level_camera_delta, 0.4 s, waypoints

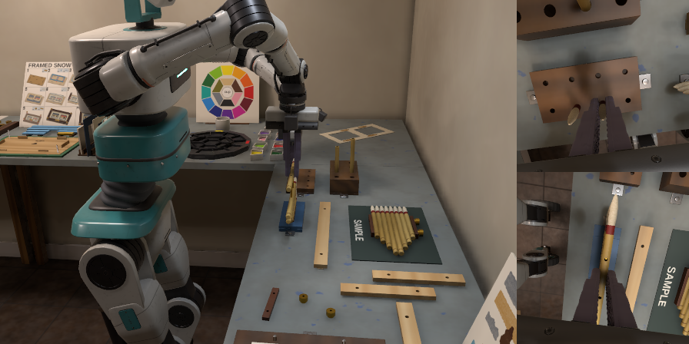R 74 489 1234, 0 100 0, 99 0 -14, 11. L 92 595 1457, 0 100 0, -13 0 -99, 10. Base. Camera 628, -1 37 93, 100 3 0

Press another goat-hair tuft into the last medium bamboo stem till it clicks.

R500508500500500500489 L500500500500500500490 B500500500
